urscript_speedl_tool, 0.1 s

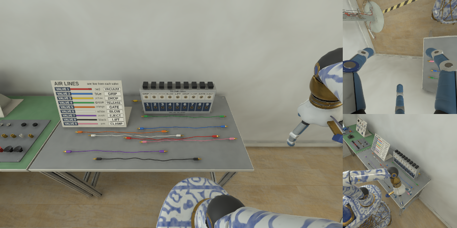R 448 368 259, 44 90 2, -70 33 63, 125, tips 0 -71 147, 61 35 147, -61 35 147. Base. Head 0 48. Camera 1595, 0 74 67, 100 0 0

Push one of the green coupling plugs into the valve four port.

speedl(in_tool([-0.030, 0.172, 0.073, 0.37, -0.54, 0.95]), a=5)
rq_move(41)
set_thumb([0.000, 0.011, 0.000])
set_index([-0.010, -0.006, 0.000])
set_middle([0.010, -0.006, 0.000])
set_base([0.000, 0.000, 0.00])
set_head([0.00, 0.00])
